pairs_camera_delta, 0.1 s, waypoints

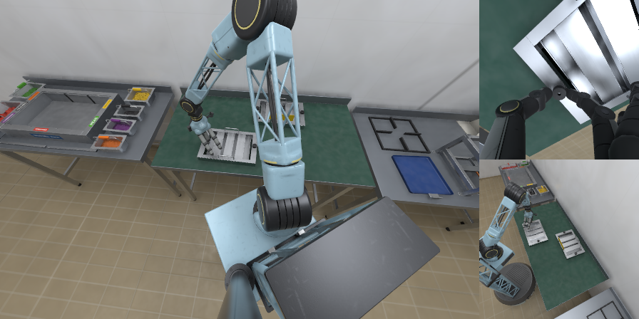R -219 -125 972, 0 51 86, 67 63 -38, 25, tips 0 -25 176, 30 124 157, 0 23 178, -30 124 157. Base. Camera 837, 0 -51 -86

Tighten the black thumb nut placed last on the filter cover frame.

position x=+0 y=+0 z=+0 rotation rx=+0.0 ry=+6.2 rz=+10.4 grip=-18 thumb thumb_x=+0 thumb_y=+11 thumb_z=-4 index index_x=+0 index_y=-6 index_z=+6 middle middle_x=+0 middle_y=-18 middle_z=-7 ring ring_x=+0 ring_y=-6 ring_z=+5 | base forward=+0 left=+0 turn_left=+0.0
